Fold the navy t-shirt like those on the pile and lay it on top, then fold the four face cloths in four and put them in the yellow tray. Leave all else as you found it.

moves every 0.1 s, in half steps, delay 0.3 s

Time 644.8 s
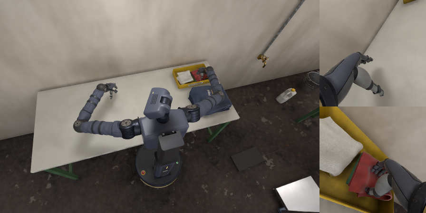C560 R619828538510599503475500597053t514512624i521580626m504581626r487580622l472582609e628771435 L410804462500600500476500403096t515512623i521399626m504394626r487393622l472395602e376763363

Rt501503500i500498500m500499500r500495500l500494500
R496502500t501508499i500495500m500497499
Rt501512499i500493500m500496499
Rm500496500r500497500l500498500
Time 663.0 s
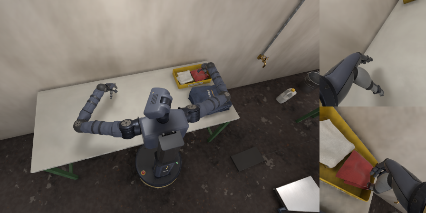C560 R625808533530595508475500597021t515529625i521565626m504565625r488565622l472566609e635763429 L410805462500600500476500403096t515512623i521399626m504394626r487393622l472395602e376764363

R515528506502500494500t500503499i500497499m500499500r500496500
R506516502t501508497i500495498m500498499
R500506500501500498500t500500499i501500500m500498500
R498500499t500499501
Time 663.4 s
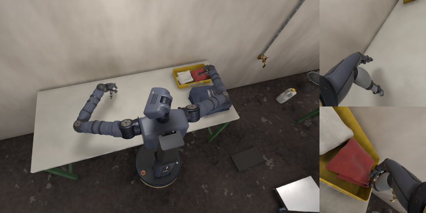C560 R633817536538592510475500597008t515536625i521558626m504560625r488560622l472560609e633765430 L410804462500600500476500403096t515512623i521399626m504394626r487393622l472395602e376763363

Ri500502501
hold
hold
R500500500
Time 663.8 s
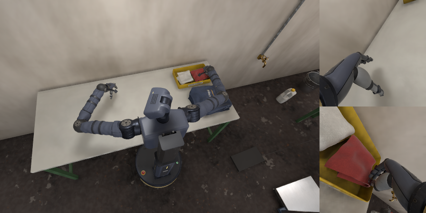C560 R634820537539591510475500597003t515538623i521556625m504557625r488557622l472559609e633766431 L410805462500600500476500403096t515512623i521399626m504394626r487393622l472395602e376763363

R502504501
R502508501
R501510498
R501510498
R500510500
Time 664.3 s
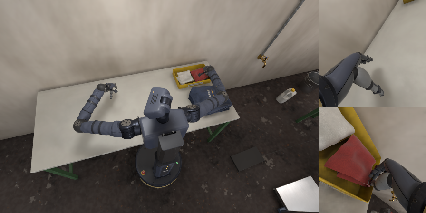C560 R634820537539591510475500597005t515537625i521557626m504557625r488557622l472559609e633766431 L410805462500600500476500403096t515512623i521399626m504394626r487393622l472395602e376763363

R500510500
R500512500
R500512500
R500512500
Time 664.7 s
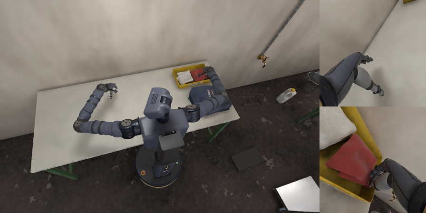C560 R634822537539591510475500597005t515537625i521557626m504557625r488557622l472559609e633766431 L410805462500600500476500403096t515512623i521399626m504394626r487393622l472395602e376763363

R501512498
R498510499
R498510499
R494506498
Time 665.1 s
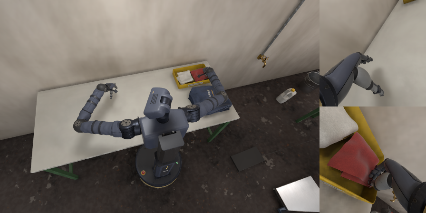C560 R634825537539591510475500597004t515537625i521556626m504557625r488557622l472559609e632767431 L410805462500600500476500403096t515512623i521399626m504394626r487393622l472395602e376763363

R491504496
R491502496
R493500497
R494500500
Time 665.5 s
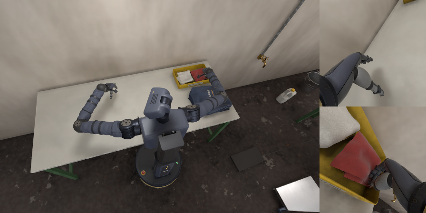C560 R633827536539591510475500597004t515537625i521556626m504557625r488557622l472559609e632768431 L410805462500600500476500403096t515512623i521399626m504394626r487393622l472395602e376763363

hold
Ri501501500
R500500500
Ri501501500
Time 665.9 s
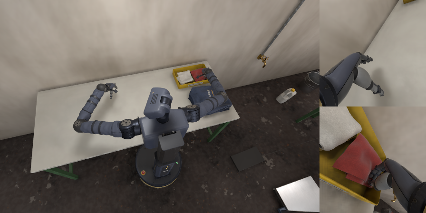C560 R632827536539591510475500597004t515537625i521556626m504557625r488557622l472559609e632768431 L410805462500600500476500403096t515512623i521399626m504394626r487393622l472395602e376763363

R502502501
R502504501499502502500
R502506501i500501500
R504506501
R504506501
R504506500i500502500
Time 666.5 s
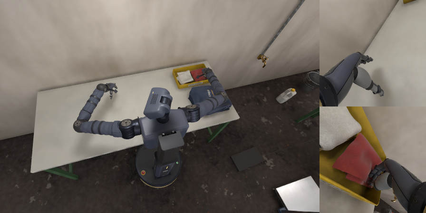C560 R632827536539592510476500597004t515537625i522556625m504557625r488557622l472559609e632768431 L410805462500600500476500403096t515512623i521399626m504394626r487393622l472395602e376763363

hold
hold
R502500501i499502501
R502494501
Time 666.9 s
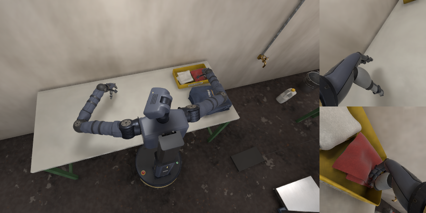C560 R632828536539592510476500597004t515537625i521556625m504557625r488557622l472559609e632769431 L410805462501600500476500403096t515512623i521399626m504394626r487393622l472395602e376763363

R502484501
R500472500501500498500
R500462500t500498500i500503501m500502500r500502500l500502500
R496456500499500504500i500502500
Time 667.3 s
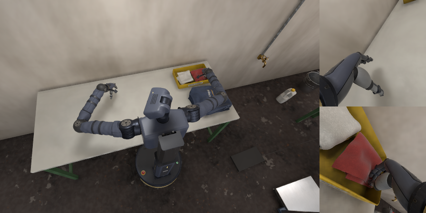C560 R632827536539592510476500597005t515537625i521557625m504557625r488557622l472559609e632768431 L410805462501600500476500403096t515512623i521399626m504394626r487393622l472395602e376763363

R490454498496500509500t500496500i500502500m500503500r500503500l500504500
R482454497497500514500t500496500m500503500r500503500
R474456496496500516500i501502500m500503500r500503500l500503500
R472460496496498516500t500493500i501506500m500507500r500507500l500506500
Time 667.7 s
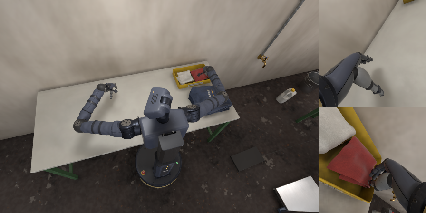C560 R632819536537592509476500597009t515536625i520560626m504558625r488559622l472561609e633766430 L410805462500600500476500403096t515512623i521399626m504394626r487393622l472395602e376763363

R471462498497498514500t500497500i500503500m500503500r500503500l500503500
R469464497497500514500t500490500i500510500m500510500r500510500l501509500
R465468495497500514500t500498500i500502500m500502500r500502500l500503500
R465472495496498511500t500490500i500510500m500509500r500509500l500510500
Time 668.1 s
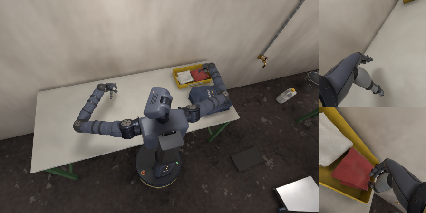C560 R626810535527596507475500597019t515530625i521564626m504564625r488564622l472566609e633764431 L410805462500600500476500403096t515512623i521399626m504394626r487393622l472395602e376763363

R468476494496498511500t500498500i500502500m500501500r500501500l500502500
R474482496496498509500t500490500i500510500m500510500r500510500l500509500
R482488497498500506500l500507500
R490494498
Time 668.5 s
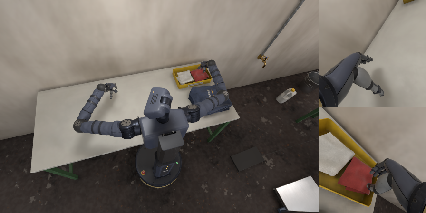C560 R618803534518598505474500597033t515523625i521571626m504571625r488572622l472574610e633763431 L410805462500600500476500403096t515512623i521399626m504394626r487393622l472395602e376763363

hold
hold
hold
R499490491501498503500t500497500i500502500m500502500r500502500l500502500
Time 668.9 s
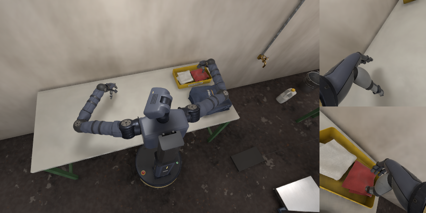C560 R615801534514599503474501597049t515515625i521579626m504579626r488579622l472582610e632762432 L410805462500600500476500403096t515512623i521399626m504394626r487393622l472395602e376763363

R496476481500498504500
R494464470499500504500t500493500i500507500m500507500r500507500l500506500
R490454458498498506500t500497500i500503500m500503500r500503500l500502500
R489448449498498506500t500490500i500510500m500510500r500510500l500508498
R492448443497498507500t500496500i500504500m500504500r500504500l501503499
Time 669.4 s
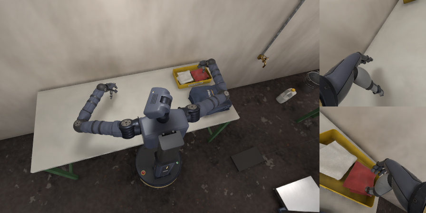C560 R614799532513599504473500596053t515513625i521580626m504581626r488581622l472583610e634761430 L410805462500600500476500403096t515512623i521399626m504394626r487393622l472395602e376763363

R490450441499498508500t500489500i500511500m500511500r500511500l500510497
R491454439497498507500t500495500i500505500m500505500r500505500l500505498
R493456435498500506500t500491499i500509499m500509499r500509500l500508497
R491458433498500506500
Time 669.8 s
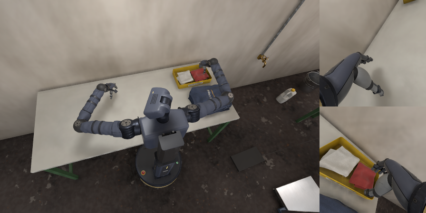C560 R612788521509600503472500596069t515505625i521589626m504589626r488589622l472591609e639756423 L410805462501600500476500403096t515512623i521399626m504394626r487393622l472395602e376763363

R492462431498500506500t500492500i500507500m500507500r500507499l500505497
R493464429498500506500t500496500i500503500m500504500r500503499l500503499e516472442
R495468434498500506500t501495499i500505499m500506500r500506500l499505497
R495474440498500506500m500504500
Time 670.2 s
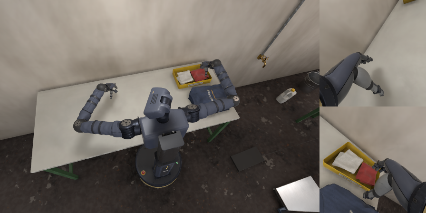C560 R610778507504600502472499596087t515496624i521598625m504598625r488598622l472598605e644749411 L410805462501600500476500403096t515512623i521399626m504394626r487393622l472395602e376763363

R497482452t500496499i500504499m500504500r500504500l500504498
R498488465l501501500
R500494483497500501500l501500500
R500498496l500501500
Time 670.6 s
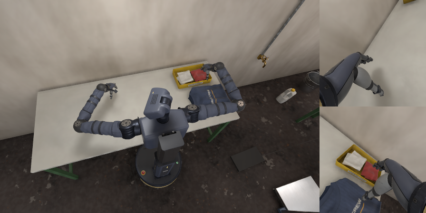C560 R608771493501600501472499596096t515490624i521604625m504604625r488605622l472602603e647742398 L410805462500600500476500403096t515512623i521399626m504394626r487393622l472395602e376764363

hold
hold
hold
hold
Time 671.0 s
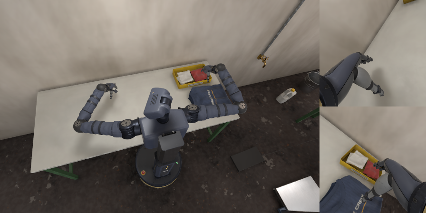C560 R608769488500600500472500596096t515488623i521606624m504606625r487607621l472604602e647741394 L410804462500600500476500403096t515512623i521399626m504394626r487393622l472395602e376764363

Rl500501499
hold
hold
hold
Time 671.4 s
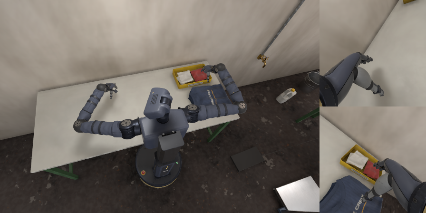C560 R608769488500600500472500596096t515488623i521606624m504606625r487607621l472603603e647741394 L410805462500600500476500403096t515512623i521399626m504394626r487393622l472395602e376764363

hold
hold
hold
hold
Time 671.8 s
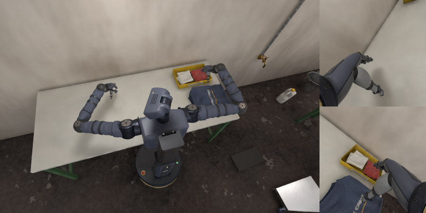C560 R608769488500600500472500596096t515488623i521606624m504606625r487607621l473601604e647741394 L410805462500600500476500403096t515512623i521399626m504394626r487393622l472395602e376764363

done
